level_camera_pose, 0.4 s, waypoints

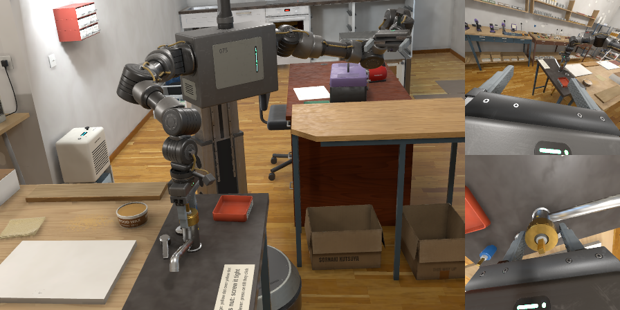R -183 698 1279, 0 100 0, -27 0 -96, 65. L 490 350 1739, -55 17 -82, -83 4 56, 110. Base. Camera 800, -3 37 93, 100 8 0
R454674570500600500473500404065 L623587685445517418417504556110 B500500500

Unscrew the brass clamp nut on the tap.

R454674570500600500407500462065 L622587685
